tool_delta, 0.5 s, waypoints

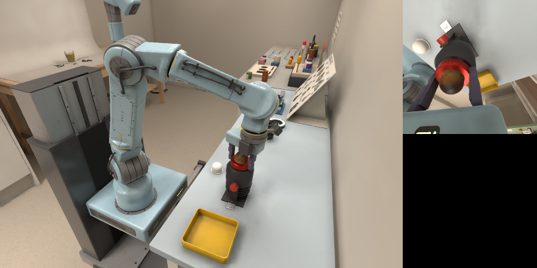R 137 406 488, 0 100 0, 72 0 -70, 57. Camera 538, 0 53 85, 100 0 0

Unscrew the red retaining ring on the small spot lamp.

R524485499500500377491
